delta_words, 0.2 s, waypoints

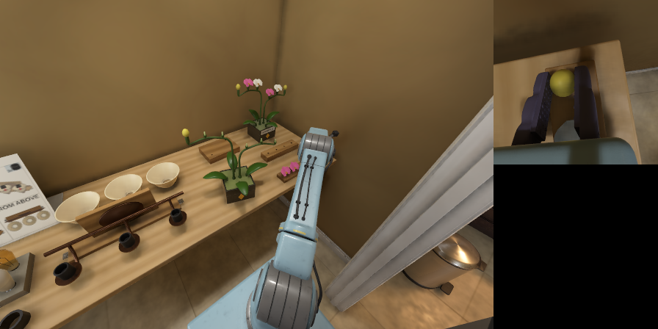R 443 637 844, 63 64 44, 57 1 -82, 22. Camera 695, 0 66 75, 100 0 0

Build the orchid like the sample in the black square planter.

R left 2 up 29 near 2 tipaway 0 close 10
